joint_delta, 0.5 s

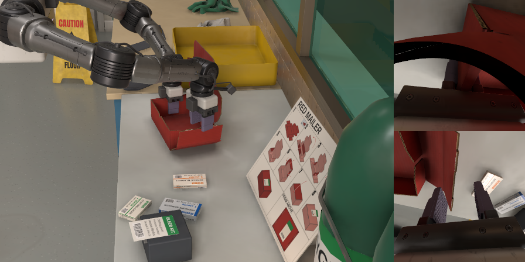R joints 87 47 -107 89 88 -71 11, 564 -297 947, 0 0 -100, 53 -85 0, 46. L joints 62 18 -92 86 64 -78 86, 489 26 827, 0 0 -100, 24 -97 0, 9. Torso joints 393. Camera 413 -1868 1827, 8 86 -50, 100 -8 1

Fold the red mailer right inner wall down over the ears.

R505513488457522509617500 L497502499503501500501499 T498
